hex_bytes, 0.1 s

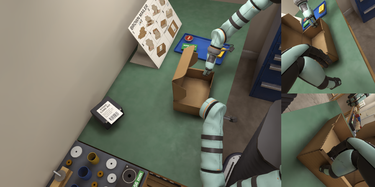R 218 937 775, -19 98 9, -43 0 -90, 5, tips 12 30 104, 17 46 105, 4 48 105. L 170 876 472, -1 99 -13, -3 -13 -99, 36, tips 12 -15 105, 18 -63 105, 3 -63 105. Base. Camera 996, -11 81 58, 99 13 0

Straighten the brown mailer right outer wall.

7BF7B280E800800800FFF8008008008008008008008008008008008008008008008F5800800800800800800800800800800800800
